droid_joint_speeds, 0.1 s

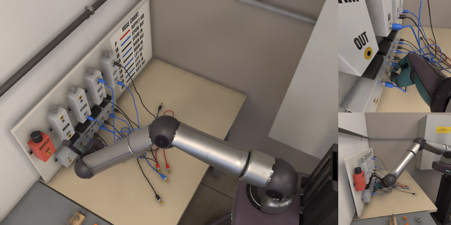R joints 4 78 20 53 97 -64 -10, 764 -92 66, 57 -18 -80, -30 -95 0, 1, tips 15 36 124, 16 59 125, 7 45 63, -10 43 56, -22 42 51. Torso joints 789. Base. Camera 245 507 1280, 16 -57 -80, -96 -27 0

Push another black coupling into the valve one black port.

[0.00, 0.02, 0.00, -0.04, 0.00, 0.00, -0.02, 1.00, 0.000, 0.000, 0.000, 0.000, 0.000, 0.000, 0.000, 0.000, 0.000, 0.000, 0.000, 0.000, 0.000, 0.000, 0.000, 0.000, 0.000, 0.000, 0.00]
